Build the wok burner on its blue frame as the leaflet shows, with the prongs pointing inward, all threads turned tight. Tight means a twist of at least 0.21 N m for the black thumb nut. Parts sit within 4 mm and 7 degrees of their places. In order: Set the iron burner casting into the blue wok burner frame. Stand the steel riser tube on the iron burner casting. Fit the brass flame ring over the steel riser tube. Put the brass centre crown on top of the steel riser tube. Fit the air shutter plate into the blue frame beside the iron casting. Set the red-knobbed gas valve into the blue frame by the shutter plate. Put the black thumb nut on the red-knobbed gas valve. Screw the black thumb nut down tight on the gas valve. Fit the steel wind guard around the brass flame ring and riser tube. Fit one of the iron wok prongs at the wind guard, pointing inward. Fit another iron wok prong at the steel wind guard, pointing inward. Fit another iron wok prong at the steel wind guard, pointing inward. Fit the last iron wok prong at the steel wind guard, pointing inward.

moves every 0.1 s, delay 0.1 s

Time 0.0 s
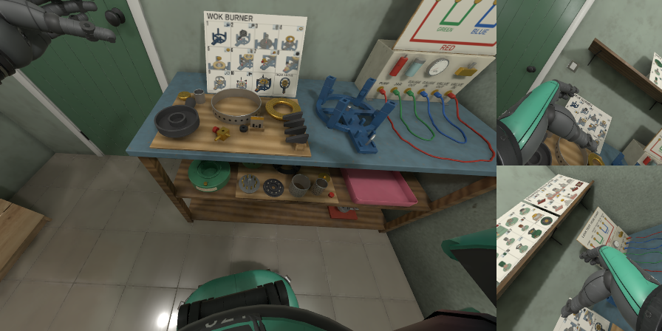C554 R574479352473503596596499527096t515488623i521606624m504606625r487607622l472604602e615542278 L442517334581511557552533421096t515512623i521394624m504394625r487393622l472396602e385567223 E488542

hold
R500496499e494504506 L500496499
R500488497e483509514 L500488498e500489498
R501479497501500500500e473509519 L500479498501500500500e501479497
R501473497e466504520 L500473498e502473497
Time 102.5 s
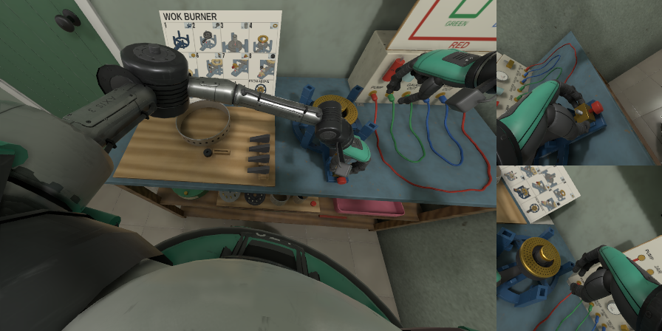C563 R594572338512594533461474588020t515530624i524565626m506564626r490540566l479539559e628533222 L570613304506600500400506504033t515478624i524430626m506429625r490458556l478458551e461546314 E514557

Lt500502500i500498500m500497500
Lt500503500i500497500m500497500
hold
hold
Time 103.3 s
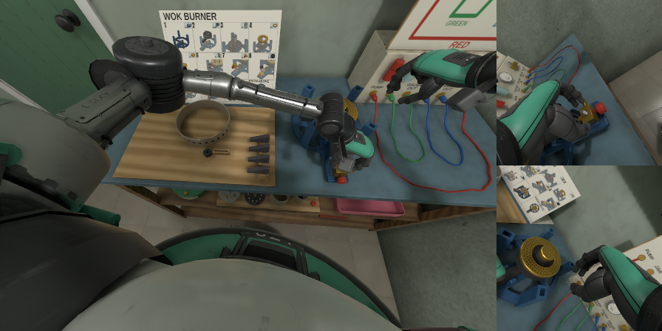C563 R594572338512594533461474588020t515530624i524565626m506564626r490540566l479539559e628533222 L568606305506600501400506503041t515481624i524426626m506425625r490458556l478458551e458543315 E514557

L462465522507496495500t500499500l500501503e454479505
R497500500500499500500t500498500i500502500m500502500 L457471525507495495500r500501506l501502503
R484505499499497499500t500492500i500507500m500507500 L455477527507494495500l501502503
R468510497498494499500t500492500m500507500e499501512 L454480527507494496500r500501504
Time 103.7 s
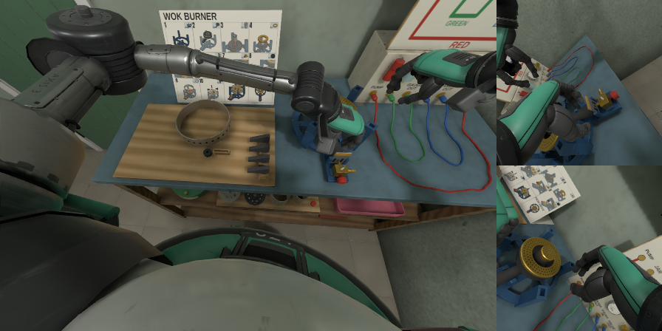C563 R594572338511594533461474588021t515529624i524565626m506565626r490540566l479539559e628533222 L555592313513599511401513499041t515481624i524425626m506425625r490459561l478460555e441535317 E514557

R454515496498491500500 L453483528507495497500r500500502
R447516496499489501500 L452484529506495497500r500500502l500500501
R443518495500489502500 L452486529505495498500e453490481
R443517495500489502500 L452487529504494499500l500499501e457490479
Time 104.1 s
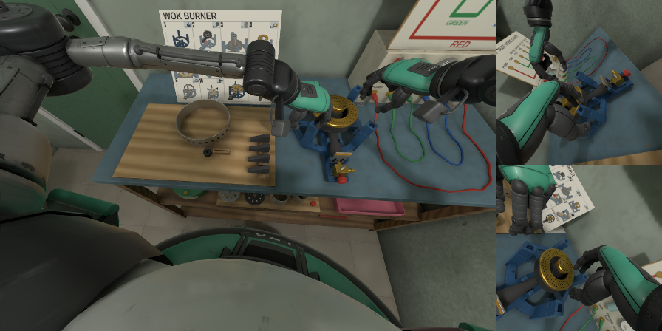C563 R577577336508595532451476584035t515522624i524571626m506572626r490540566l479539559e627535228 L536584325517596522402519492040t515481624i524425626m506425625r490460565l479462558e420532312 E514557

R444517495500489501500i500501499 L453488529503494499500e460491477
R444519495500489501500 L452490529503494500500l500499501e462494475
R444518496500489501500 L452490530502495500500e467494475
R443518496499489501500 L452491530501495501500
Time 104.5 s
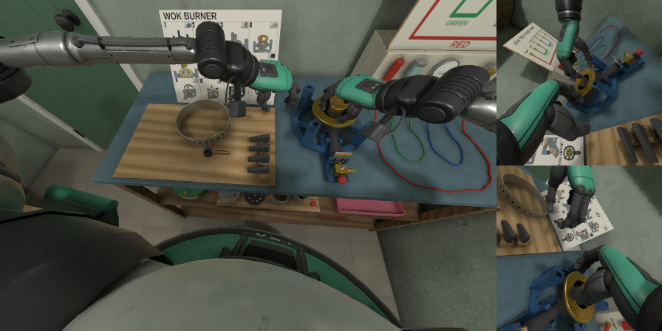C563 R554585334502595532439475575036t515521624i524572625m506572626r490540566l479539559e625541238 L516579337517594528404522485040t515481624i524425626m506425625r490460566l478461559e403529302 E514557

R444518496498489500500 L452491530501494502500
R444517496498489499500 L452491530501494503500
R444518496497489499500 L452492530501494503500
R443518496496489498500e471512538 L452493530501494503500
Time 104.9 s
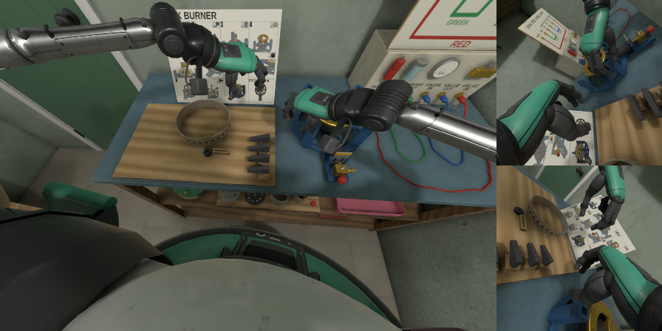C563 R531592332497595530428477566036t515521624i524572625m506572626r490540566l479539559e617548252 L497576349513594531405520478040t515481624i524425626m506425625r490460566l478461559e392527292 E514557

R443517496495489498500e467509539 L452494530501494502500
R443516497495489497500e463508538 L453493529501494502500
R443518496494489497500e459509536 L459495525501495501500
R443517497493490497500e455506534 L467496520502496501500
